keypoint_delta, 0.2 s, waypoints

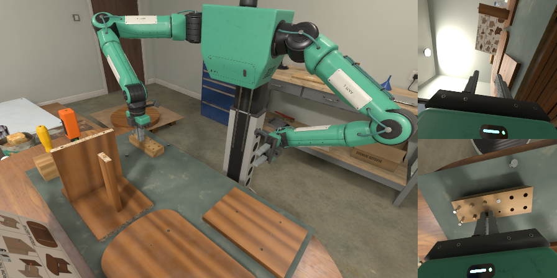R -274 528 834, 0 100 1, 76 0 -65, 6. L 209 467 639, -66 0 -75, -1 100 1, 40. Base. Camera 772, 3 53 85, 100 -6 0

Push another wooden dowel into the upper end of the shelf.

R500484499505501495496501503 L500500499 B500500500
